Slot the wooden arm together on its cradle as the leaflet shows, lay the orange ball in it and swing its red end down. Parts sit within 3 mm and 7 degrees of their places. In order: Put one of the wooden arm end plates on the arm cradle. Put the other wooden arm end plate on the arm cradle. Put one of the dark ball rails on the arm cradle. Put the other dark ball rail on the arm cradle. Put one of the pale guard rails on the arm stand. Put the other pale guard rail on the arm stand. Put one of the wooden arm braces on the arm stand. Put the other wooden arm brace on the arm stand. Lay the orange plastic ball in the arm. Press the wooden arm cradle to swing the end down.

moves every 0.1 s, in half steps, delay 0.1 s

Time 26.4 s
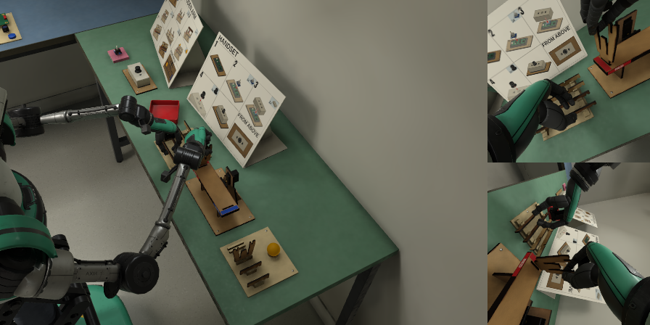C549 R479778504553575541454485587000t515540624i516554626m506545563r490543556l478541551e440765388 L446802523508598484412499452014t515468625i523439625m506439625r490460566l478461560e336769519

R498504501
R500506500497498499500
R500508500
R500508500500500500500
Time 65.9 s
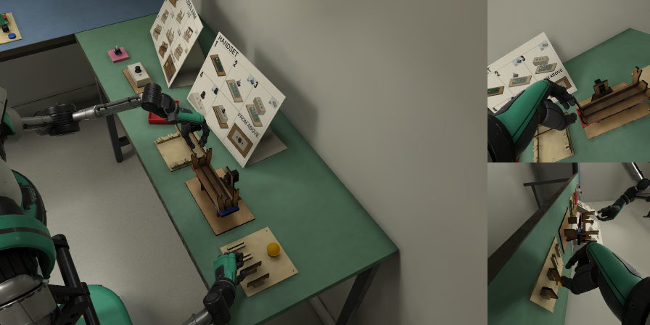C549 R506801413560566545452484586008t515531624i515563625m507543574r490540566l479539560e423768324 L470772506512597481414501449013t515468625i524440625m506439626r490460566l478461559e365760515

L461526585497502499500
L469544573497502499500
L475562562
L479574555
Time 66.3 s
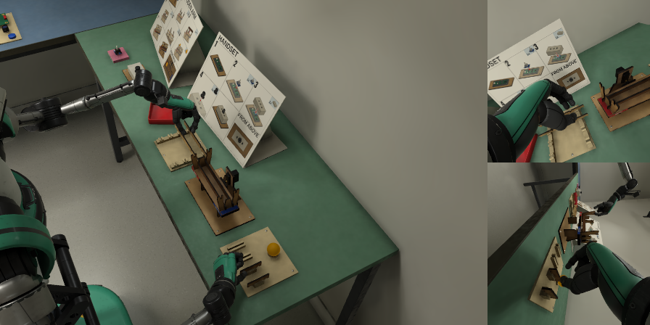C549 R506801413560566545452484586008t515531624i515563625m507543574r490540566l479539560e423768324 L462777524513597479413501451013t515468625i524440625m506439626r490460566l478461559e354761520

L480576553
L481574550
L484568547
L487552534
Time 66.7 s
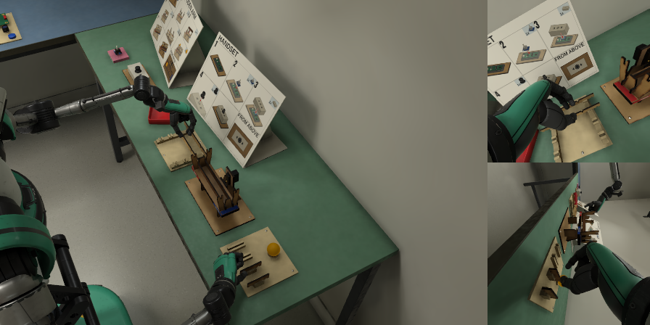C549 R506801413560566545452484586008t515531624i515563625m507543574r490540566l479539560e423768324 L457793535513597478413500451013t515468625i524440625m506439626r490460566l478461559e347764519

L492534521
L496514511
hold
hold
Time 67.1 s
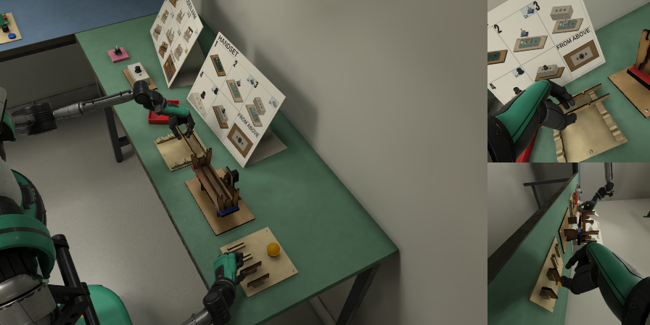C549 R506801413560566545452484586008t515531624i515563625m507543574r490540566l479539560e423768324 L455801541513597478413501451013t515468625i524440625m506439626r490460566l478461559e346766519

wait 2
L500506500
L503514501
L505524502498500501500
L508530503
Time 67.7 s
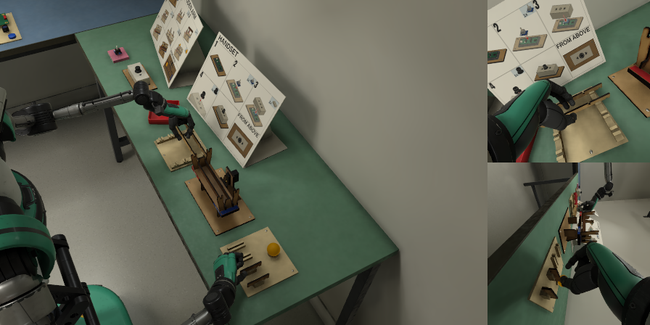C549 R506801413560566545452484586008t515531624i515563625m507543574r490540566l479539560e423768324 L455802541513597478413501451013t515468625i524440625m506439626r490460566l478461559e346766519

L506530504
L503526503
L501520502500498500500
L500512500
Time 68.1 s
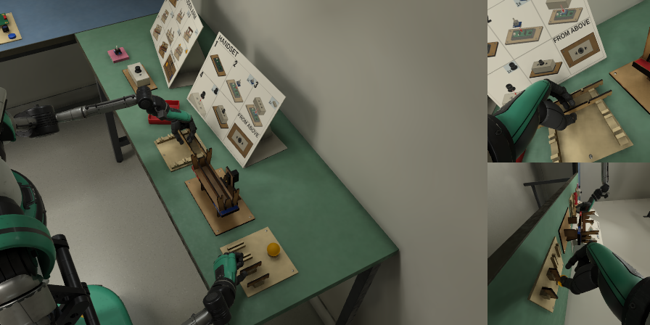C549 R506801413560566545452484586008t515531624i515563625m507543574r490540566l479539560e423768324 L457808542512597478413500451013t515468625i524440625m506439626r490460566l478461559e347767517

hold
hold
L500500500
hold
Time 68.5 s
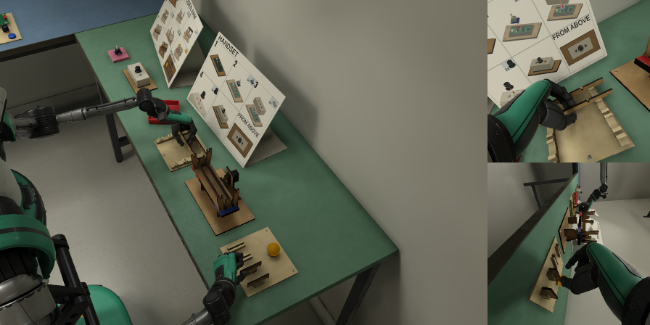C549 R506801413560566545452484586008t515531624i515563625m507543574r490540566l479539560e423768324 L457810542512597478413500450013t515468625i524440625m506439626r490460566l478461559e348767517

Lt500497500i500501501m500503500
Lt500494500i500504501m500505500
Lm500506500
Lt500494500i500507500m500506500
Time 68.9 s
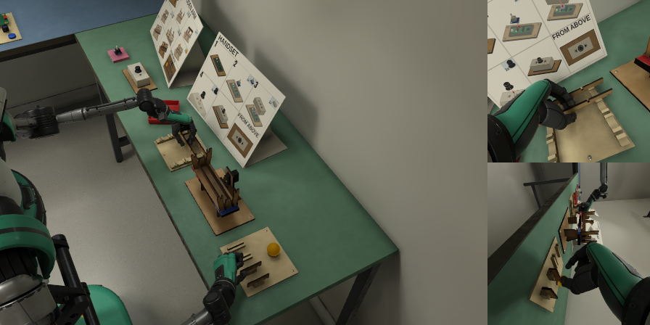C549 R506801413560566545452484586008t515531624i515563625m507543574r490540566l479539560e423768324 L457810542512597478413500450009t515465625i524441626m506441626r490460566l478461559e348768517

Lt500494499i500507499m500501499
Lt500498499i500503499m500502499
Lt501493497i499503498m500504497r500500499
Lt502488495i498506497m500507497r500500497l501500497
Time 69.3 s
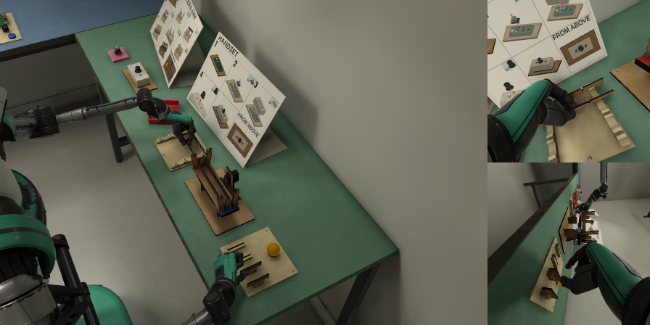C549 R506801413560566545452484586008t515531624i515563625m507543574r490540566l479539560e423768324 L457810542513597478413500450002t515461625i524445626m506444626r490460566l478461559e348767517

Lt502486495i498507497m499508496
Li498508497r500500497
Lr500500497l501499498
Ll501500498
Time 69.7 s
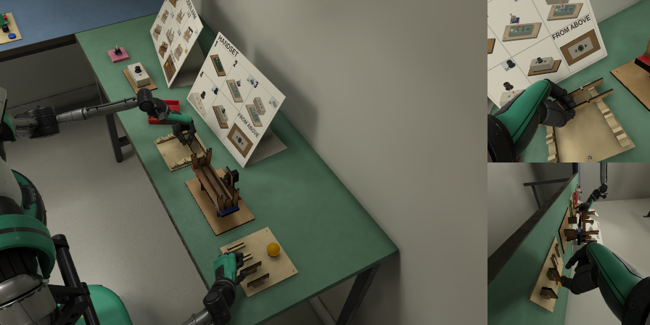C549 R506801413560566545452484586008t515531624i515563625m507543574r490540566l479539560e423768324 L457810542513597478413500450000t515459624i524445626m506444625r490460563l479461556e348768517

Lr500500497l500500498
Lr500500497l500500498
L497494499
L497486499r500499497l500499498
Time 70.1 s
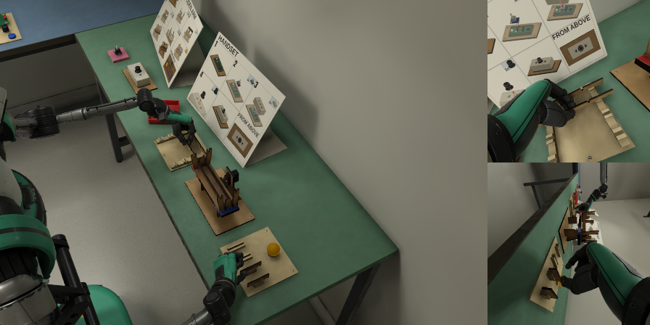C549 R506801413560566545452484586008t515531624i515563625m507543574r490540566l479539560e423768324 L457810542513597478413500450000t515459624i524445626m505444625r491460559l479460554e348768517

L499468498
L499448498
L501424497t501488496m500507497r499499499l500499499
L502408495
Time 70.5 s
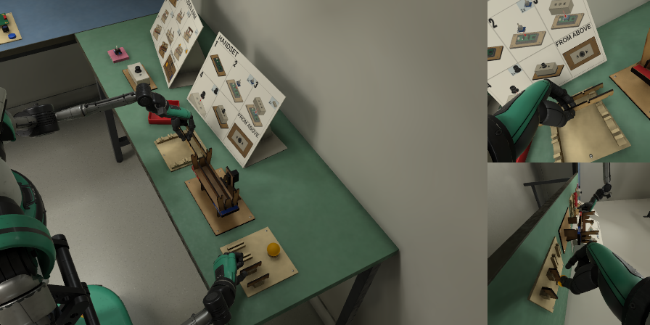C549 R506801413560566545452484586008t515531624i515563625m507543574r490540566l479539560e423768324 L456802541513597478413500450000t515459624i524445626m505445625r491459557l479459552e347766518

L503400492
L503398488r500499499e513466520
L507404471
L512414453
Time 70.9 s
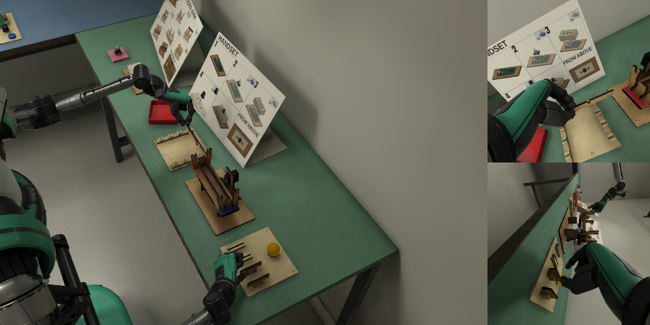C549 R506801413560566545452484586008t515531624i515563625m507543574r490540566l479539560e423768324 L457782539513597478413500450000t514460624i524446625m506445625r490458556l478458551e349761521

L519436435500502500500
L527458422
L532480414
L534492410
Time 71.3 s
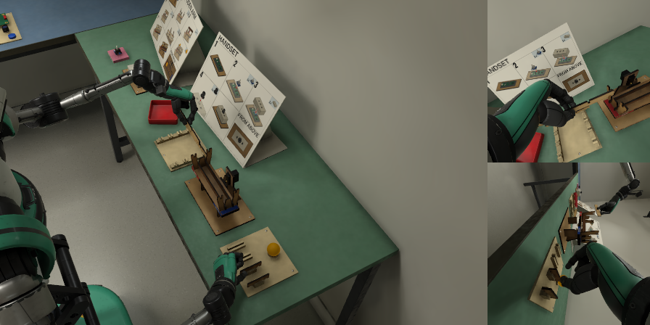C549 R506801413560566545452484586008t515531624i515563625m507543574r490540566l479539560e423768324 L462770525513597478413500451000t514460624i524446625m506445625r490458556l478458551e355758521

L535500408
L535500408
L537498407
L535500408
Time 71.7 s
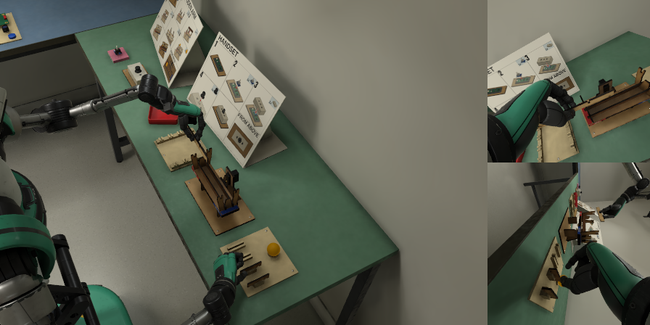C549 R506801413560566545452484586008t515531624i515563625m507543574r490540566l479539560e423768324 L470770506513597478413500451000t514460624i524446625m506445625r490458556l478458551e364759516

L535502408
L536502409
L532502420
L525504434
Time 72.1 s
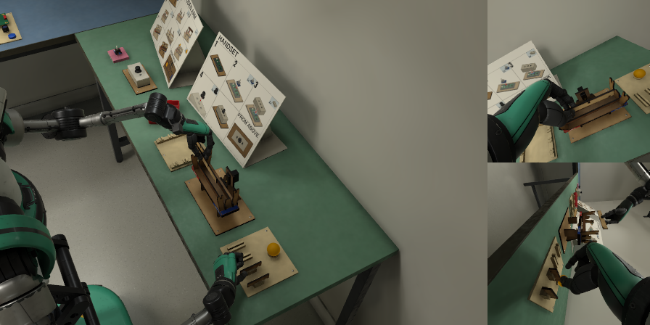C549 R506801413560566545452484586008t515531624i515563625m507543574r490540566l479539560e423768324 L477770487513597478413500451000t514460624i524446625m506445625r490458556l478458551e373760508

L515504460
L507504482
L500502496
hold
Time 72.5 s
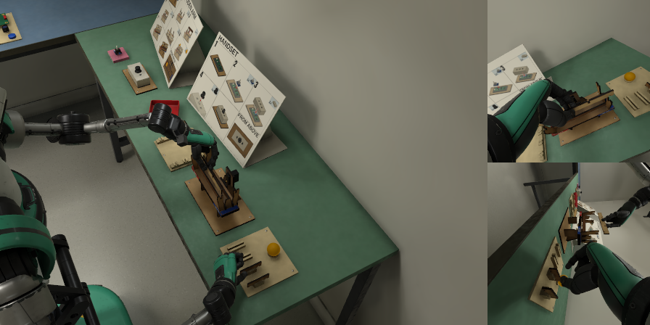C549 R506801413560566545452484586008t515531624i515563625m507543574r490540566l479539560e423768323 L480771479513597478413500451000t514460624i524446625m506445625r490458556l478458551e378760503

L500500500498498501500
L500500500
L500500500500500500500
hold
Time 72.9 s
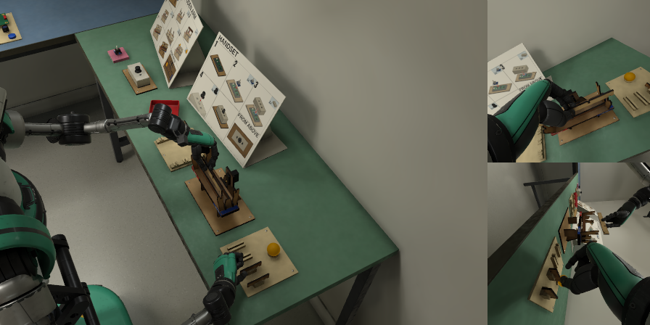C549 R506801413560566545452484586008t515531624i515563625m507543574r490540566l479539560e423768324 L480771479513597478413500450000t514460624i524446625m506445625r490458556l478458551e378760503

hold
L498502501
L499504498502498499500
L499508498
L498510496504496498500
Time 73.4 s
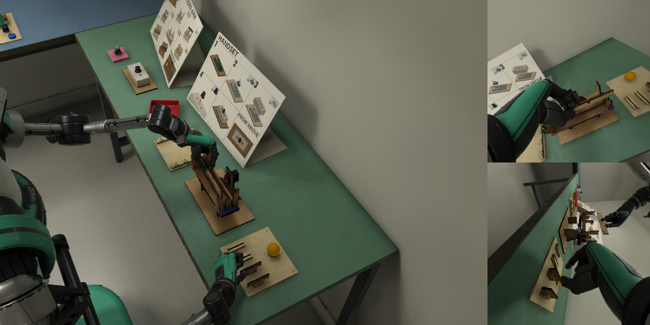C549 R506801413560566545452484586008t515531624i515563625m507543574r490540566l479539560e423768324 L480772479513597478413500450000t514460624i524446625m506445625r490458556l478458551e378761503

L497510499
L497506499502498499500
hold
hold
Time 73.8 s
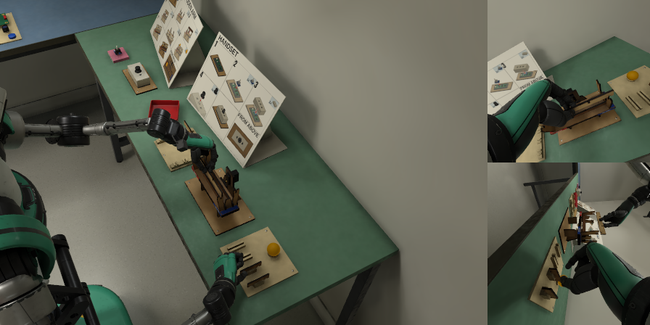C549 R506801413560566545452484586008t515531624i515563625m507543574r490540566l479539560e423768324 L480774479514597480414502449000t514460624i524446625m506445625r490458556l478458551e377762503

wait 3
L500500500
L500502500
L499504498
L499504498
L499506498
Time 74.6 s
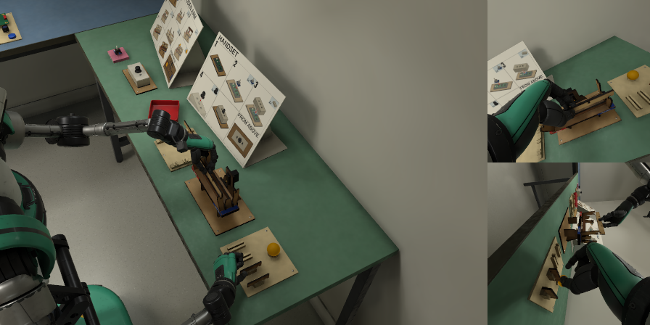C549 R506801413560566545452484586008t515531624i515563625m507543574r490540566l479539560e423768324 L480774479514597480414502449000t514460624i524446625m506445625r490458556l478458551e377762503

L500508500500498500500
L500512500
L500514500e495500504
L500514500
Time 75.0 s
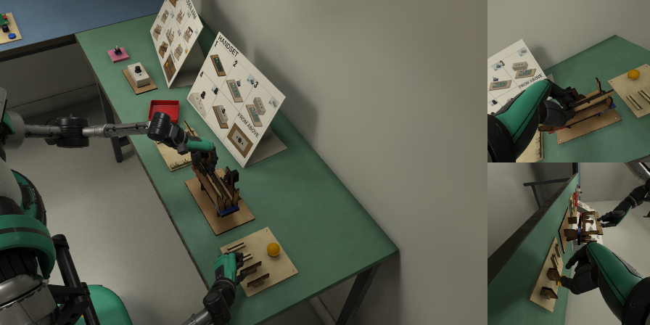C549 R506801413560566545452484586008t515531624i515563625m507543574r490540566l479539560e423768324 L480777479514597480415502448000t514460624i524446625m506445625r490458556l478458551e377763502

L500512500
L500510500
L500506500
hold
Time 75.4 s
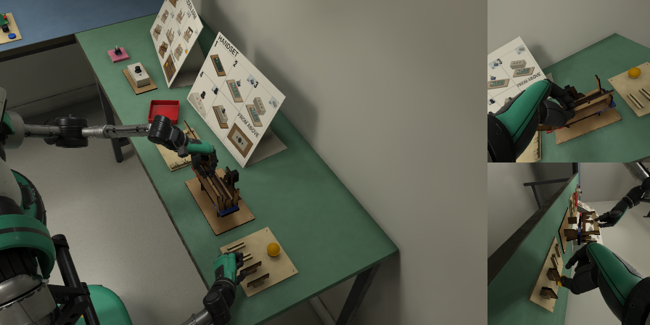C549 R506801413560566545452484586008t515531624i515563625m507543574r490540566l479539560e423768324 L480779479514597480415502448000t514460624i524446625m506445625r490458556l478458551e376763503

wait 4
Lt501494498i499504499m500503499
Lt499500500i500501500m500501500
Lt500501500i500499500m500499500
Lt500502500i500498500m500498500
Lt500502500i500497500m500497500
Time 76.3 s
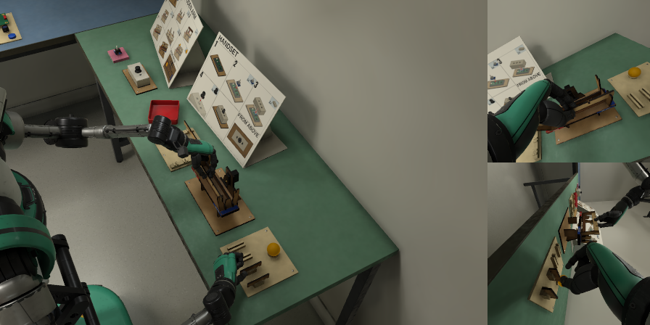C549 R506801413560566545452484586008t515531624i515563625m507543574r490540566l479539560e423768324 L480779479514597480415502448002t514461624i524445626m506444626r490458556l478458551e376763503

Lt500502500i500497500m500497500
Lt500505500i500495500m500496500r500500503l500501501
Lt501505500r500501504l500502505
Lr500502507l500501504
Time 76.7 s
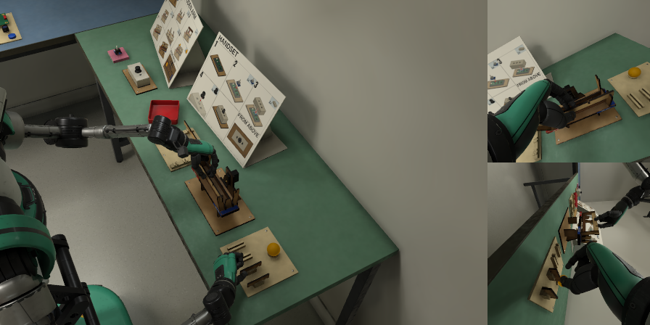C549 R506801413560566545452484586008t515531624i515563625m507543574r490540566l479539560e423768324 L480779479514597480415502448008t514464624i524441626m506440626r490458556l478459551e376763503

Ll500501503
L498498501r500500504l500500502
L498492501r500500502
L497480503r500500502l501500502
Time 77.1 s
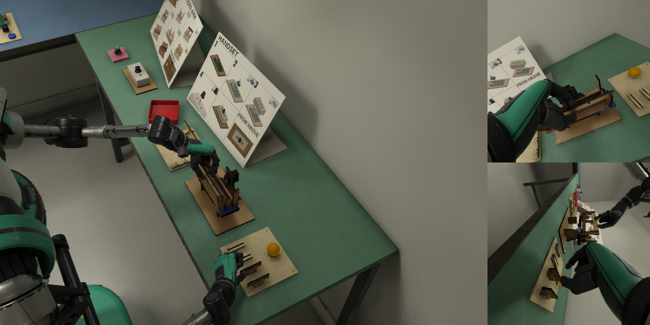C549 R506801413560566545452484586008t515531624i515563625m507543574r490540566l479539560e423768324 L480779479514597480415502448014t515468624i524438626m506439626r490460563l478460556e376763503

L496466506r500500502
L491462524r500500502l500500502
L482468548500502500500
L473480571l500500501
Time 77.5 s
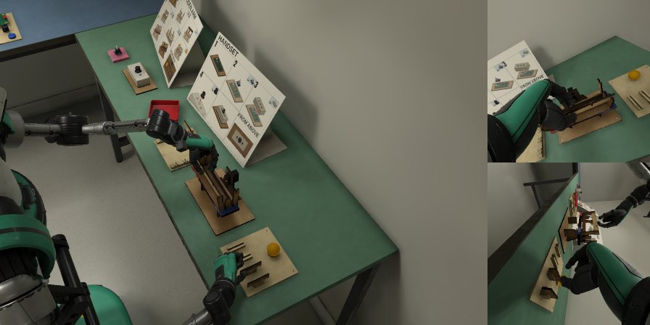C549 R506801413560566545452484586008t515531624i515563625m507543574r490540566l479539560e423768324 L479773481514597480415502448014t515468624i524438626m506439626r490459566l479460558e376761504

L469492588500502500500
L470500599498502501500l501501501
L470502601498504501500
L470504599
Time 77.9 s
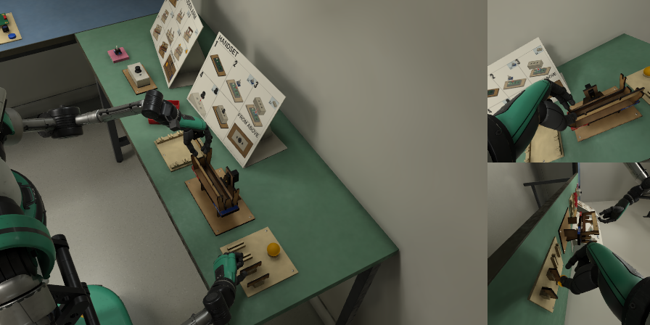C549 R506801413560566545452484586008t515531624i515563625m507543574r490540566l479539560e423768324 L473771498514597480414502449014t515468624i524438626m506439626r490460566l479460559e369761512

L469506597500502500500e456488535
L474512593500502500500
L479524586498502501500
L484544573
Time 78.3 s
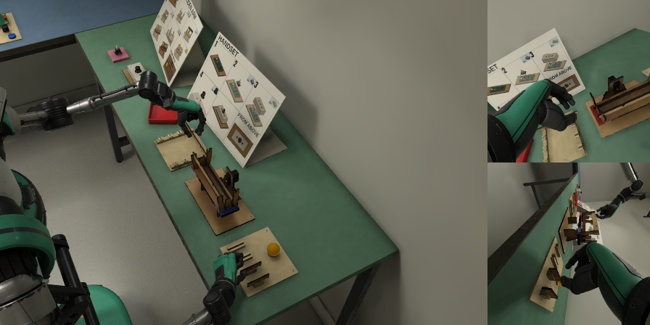C549 R506801413560566545452484586008t515531624i515563625m507543574r490540566l479539560e423767324 L467772518513597479413501451014t515468624i524438626m506439626r490460566l479461560e360759518

L491560563
L495568557
L497570556
L496570554
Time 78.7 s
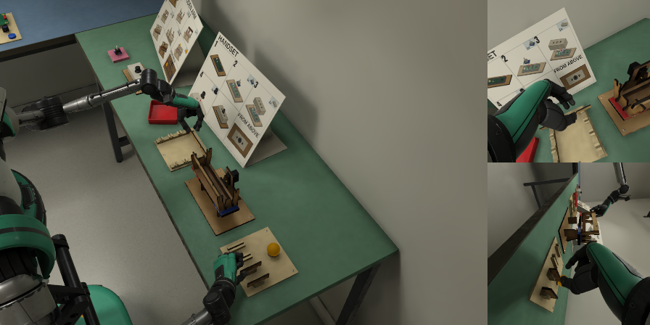C549 R506801413560566545452484586008t515531624i515563625m507543574r490540566l479539560e423768324 L464784532512597478413500451014t515468624i524438626m506439626r490460566l479461560e356760519

L497566552
L497556543
L498538529
L498522516
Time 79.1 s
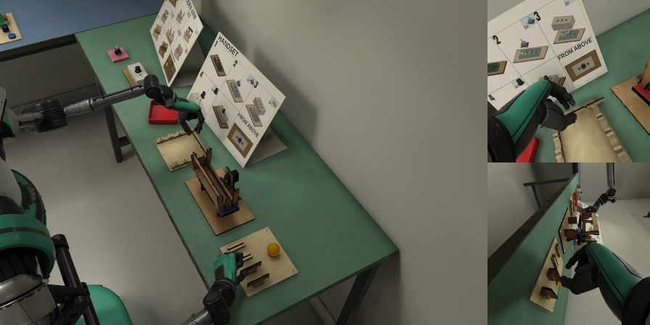C549 R506801413560566545452484586008t515531624i515563625m507543574r490540566l479539560e423767324 L464798543512597478413500451014t515468624i524438626m506439626r490460566l479461560e355762518

hold
hold
hold
hold
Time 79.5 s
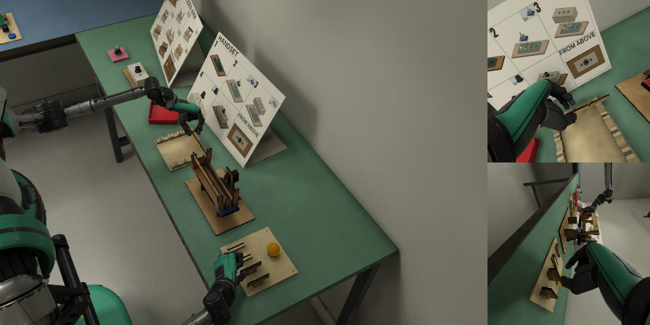C549 R506801413560566545452484586008t515531624i515563625m507543574r490540566l479539560e423767324 L463800545513597478413500451014t515468624i524438626m506439626r490460566l479461560e356762518

hold
L500506500
L501514502
L503524503
L506530504
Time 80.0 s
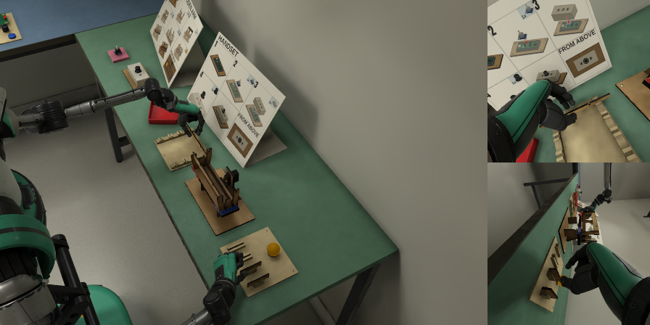C549 R506801413560566545452484586008t515531624i515563625m507543574r490540566l479539560e423767324 L463802546512597478413500451014t515468624i524438626m506439626r490460566l479461560e356762518

L505532502
L502528504
L501520502
L500512500
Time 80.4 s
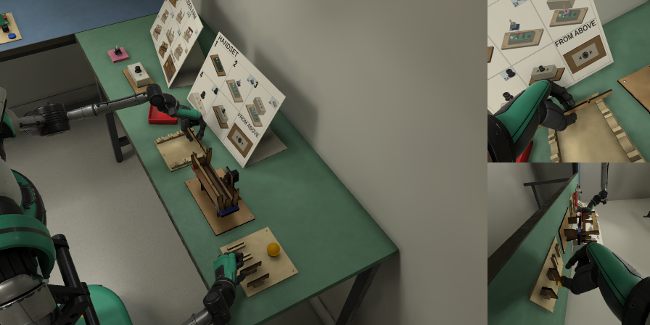C549 R506801413560566545452484586008t515531624i515563625m507543574r490540566l479539560e423767324 L464809546512597478413500451014t515468624i524438626m506439626r490460566l479461560e357763516

hold
hold
hold
Lt500495500i500506499m500506499
hold
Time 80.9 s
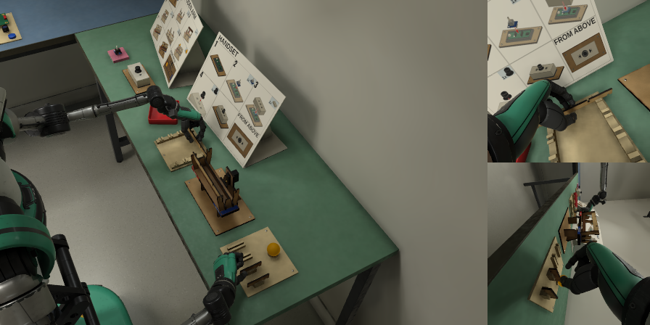C549 R506801413560566545452484586008t515531624i515563625m507543574r490540566l479539560e423767324 L464810546512597478413500451014t515468624i524439626m506439626r490460566l479461560e357764516

Li500506500m500506500
Lt500496500i500504500m500505500
Lt500496500i500505500m500499500
Lt500496500i500501500m500499499
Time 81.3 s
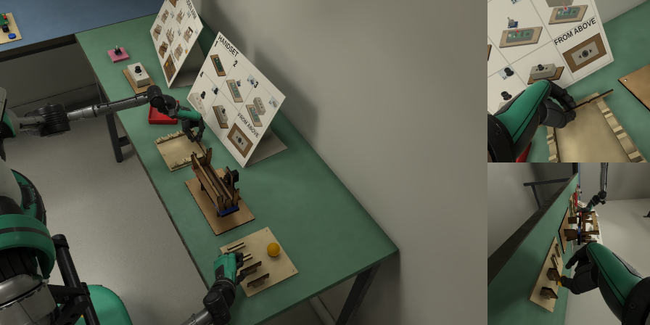C549 R506801413560566545452484586008t515531624i515563625m507543574r490540566l479539560e423767324 L464810546513597478413500451003t515462624i524445626m506444626r490460566l479461560e357764516

Lt500498499i499502499m500504498
Lt501493497i498505498m500507498r500500498l500499498
Lt501488495i498508497m500509497r500500497l501500497
Lt501487495i498508497
Lr500500497l501500497
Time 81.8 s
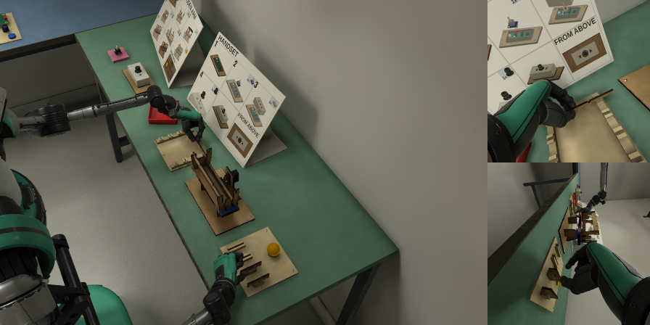C549 R506801413560566545452484586008t515531624i515563625m507543574r490540566l479539560e423767324 L464810546513597478413500451000t515461624i524446626m507445626r490460565l479461558e357764516

L497496499r500500497
L499492498l500500498
L499478498r500500497l500500498
L499460498
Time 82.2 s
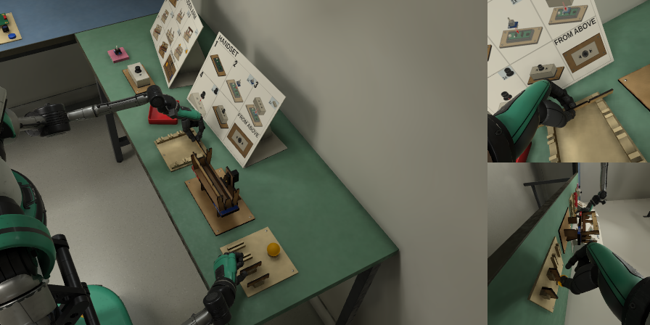C549 R506801413560566545452484586008t515531624i515563625m507543574r490540566l479539560e423767324 L464809546512597478413500451000t515460624i523446626m507445626r490460561l479461555e357764516

L498436496r500500497l500499498
L500416496
L502402495
L502396490r499499498l500499498
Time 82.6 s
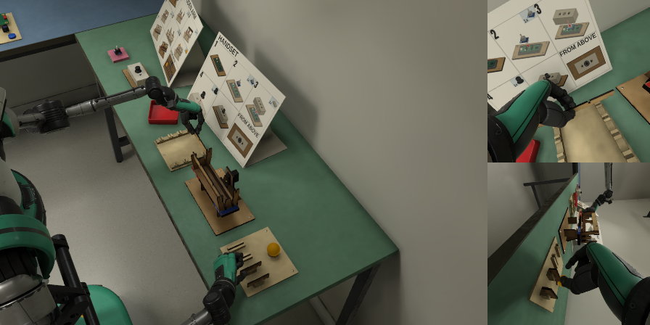C549 R506801413560566545452484586008t515531624i515563625m507543574r490540566l479539560e423767324 L464797546513597479413501451000t515460624i523446625m507446625r491460558l479460553e357761518

L506400480e512468517
L512408464
L519426445m499508496r500498499l500499499
L527446429
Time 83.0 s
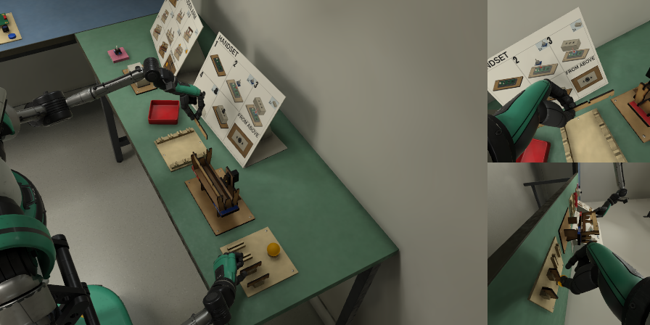C549 R506801413560566545452484586008t515531624i515563625m507543574r490540566l479539560e423768324 L466777541513597478413501451000t515460624i523446625m507446625r490459557l478459551e359755521

L532468420
L536488414
L539498410
L541500410
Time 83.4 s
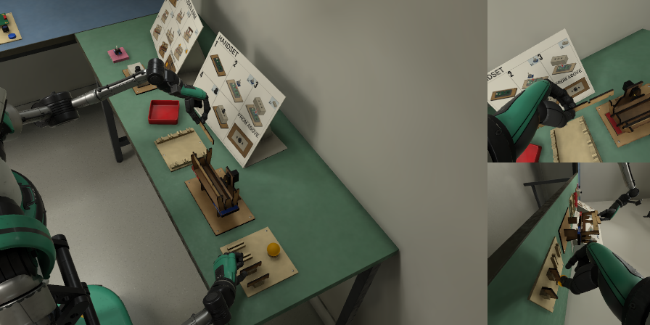C549 R506801413560566545452484586008t515531624i515563625m507543574r490540566l479539560e423768323 L473770525513597478413500451000t515460624i523446625m507446625r490457556l478458550e366754518

L541500410
L540502408
L538502409
L539500410
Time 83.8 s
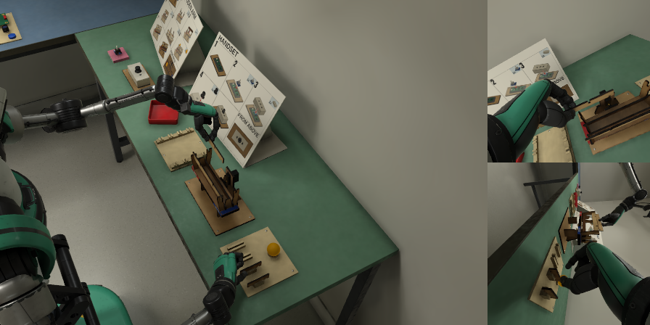C549 R506801413560566545452484586008t515531624i515563625m507543574r490540566l479539560e423768323 L481770506513597478413500451000t515460624i523446625m507446625r490457556l478458550e374755511

L537500416
L532504429
L523506448e523492477
L512506473
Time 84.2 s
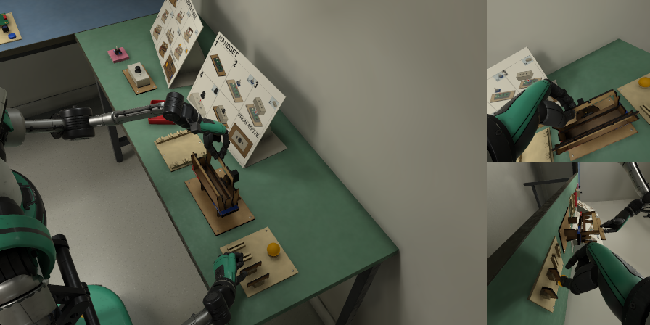C549 R506801413560566545452484586008t515531624i515563625m507543574r490540566l479539560e423768323 L489770489513597478413500451000t515460624i523446625m507446625r490457556l478458550e382755503

L504504489
hold
hold
hold
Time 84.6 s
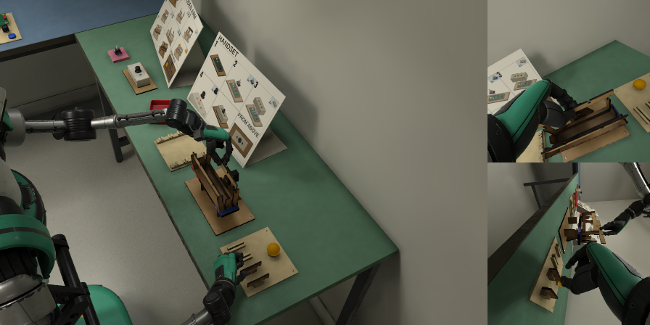C549 R506801413560566545452484586008t515531624i515563625m507543574r490540566l479539560e423767324 L490771485513597478413501451000t515460624i523446625m507446625r490457556l478458550e384754501

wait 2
L500500500
L500504500501498497500
L499506498503498497500t502489496
L499508498504498494500
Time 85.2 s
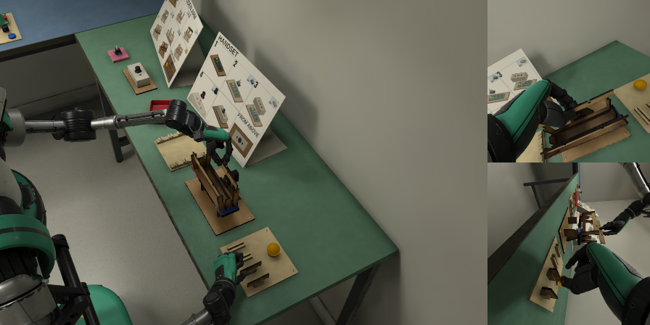C549 R506801413560566545452484586008t515531624i515563625m507543574r490540566l479539560e423767324 L491772485514597479413502451000t515460624i523446625m507446625r490457556l478458550e384754501

L500506500
L500506500503498497500
hold
hold
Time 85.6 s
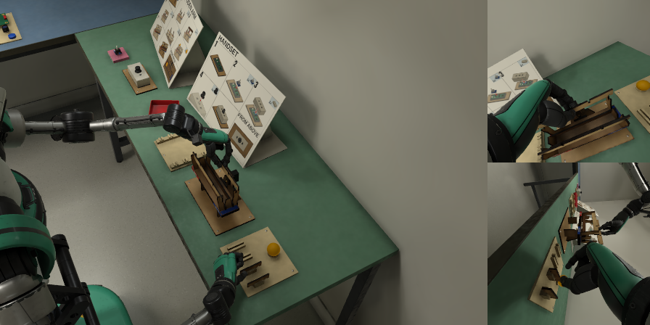C549 R506801413560566545452484586008t515531624i515563625m507543574r490540566l479539560e423767324 L491773485517597482414506450000t515460624i523446625m507446625r490457556l478458550e382756502

L498500501
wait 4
L500500500500502500500
L500502500
L500504500499504498500t501489496i499506498m499508496
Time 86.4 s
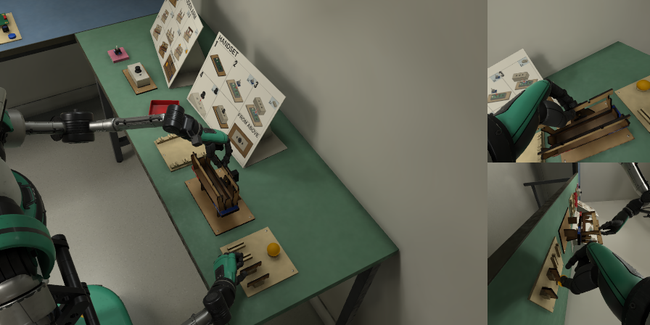C549 R506801413560566545452484586008t515531624i515563625m507543574r490540566l479539560e423767324 L491774485517597482413506450000t515460624i523446625m507446625r490457556l478458550e382756502

L498508501
L498508501
L498512501500502500500
L500514500
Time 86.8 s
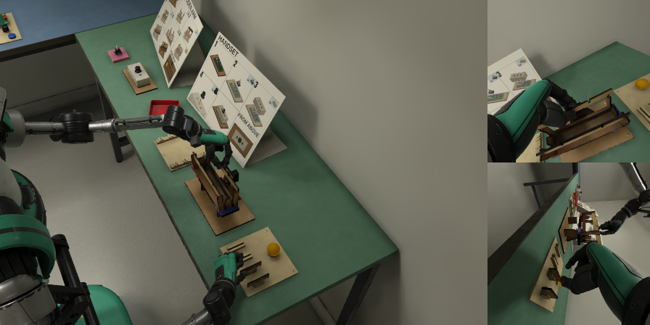C549 R506801413560566545452484586008t515531624i515563625m507543574r490540566l479539560e423767324 L490775485517597481413506452000t515460624i524446626m507447625r490457556l478458550e381757502

L500516500
L500512500
L500510500
L500506500
